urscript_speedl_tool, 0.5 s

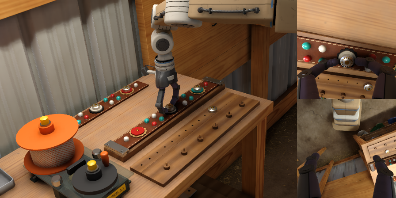R 466 413 1164, 0 100 0, -93 0 -38, 126, tips 0 -74 146, 0 74 147. L -9 682 1127, 0 100 0, 50 0 87, 35, tips 0 26 130, 0 -25 131. Base. Camera 717, -6 49 87, 99 11 0

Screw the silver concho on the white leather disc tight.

speedl(in_tool([0.000, 0.000, 0.000, 0.00, 0.00, 0.00]), a=5) # right
rq_move(0) # right
set_thumb([0.000, 0.000, 0.000]) # right
set_index([0.000, 0.000, 0.000]) # right
speedl(in_tool([-0.003, 0.001, -0.001, -0.02, 0.00, -2.10]), a=5) # left
rq_move(185) # left
set_thumb([0.000, 0.000, 0.000]) # left
set_index([0.000, 0.000, 0.000]) # left
set_base([0.000, 0.000, 0.000])
